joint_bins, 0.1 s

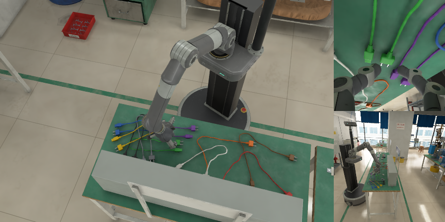R joints -2 55 -4 93 -143 -61 -51, 560 56 848, -30 23 -93, -63 -78 1, 31, tips 0 -28 176, 30 124 157, 0 26 178, -30 122 159. Torso joints 842. Base. Camera 1091 554 2471, -35 -35 -87, -64 77 -5

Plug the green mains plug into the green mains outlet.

128 129 128 128 128 128 128 55 128 128 128 128 128 128 128 128 128 128 129 127 128 128 128 128
